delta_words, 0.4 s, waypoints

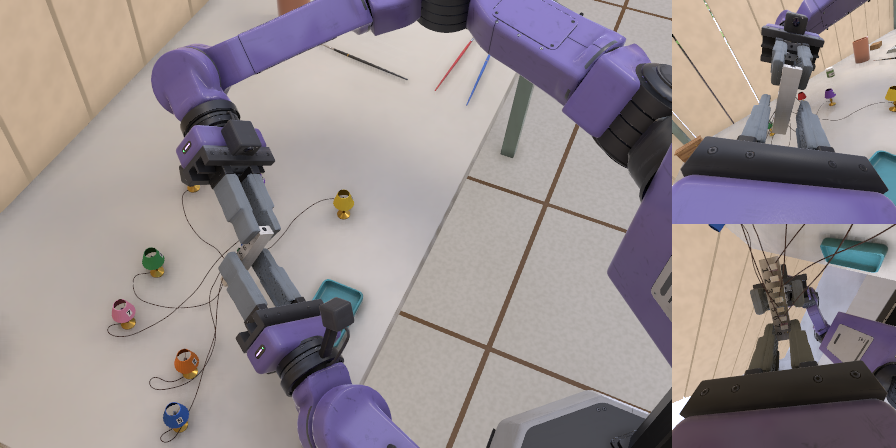R -91 634 487, 41 26 -87, 69 54 48, 19. L -104 672 463, -52 -11 85, 68 55 49, 36. Camera 774, -1 79 61, 100 1 0

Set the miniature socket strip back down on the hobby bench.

R up 1 away 1 close 19 L right 8 near 13
